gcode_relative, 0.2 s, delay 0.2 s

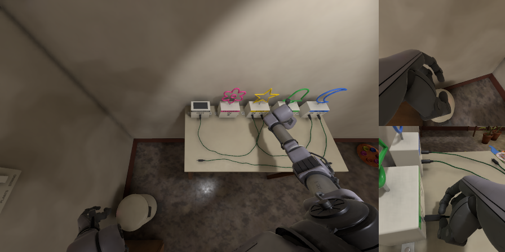R 326 -755 38, 39 -31 -87, -80 -58 -15, 0, tips 9 32 110, 21 49 107, 5 45 63, -12 43 56, -28 40 51. L 328 324 138, 30 -33 -89, -39 -90 20, 9, tips 16 -29 108, 22 -63 110, 5 -43 74, -11 -40 66, -27 -38 60. Base. Head -27 64. Camera 214 -28 831, 39 -20 -90, -45 -89 0

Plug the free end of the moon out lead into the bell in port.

T1 G91 G1 X5.3 Y-1.7 Z1.1 A0.0 B0.0 C0.0 S0.3
T1 M100 (thumb) -0.7 2.9 0.1
T1 M100 (index) -0.6 0.7 1.0
T2 G91 G1 X0.0 Y0.0 Z0.0 A0.0 B0.0 C0.0 S9.6
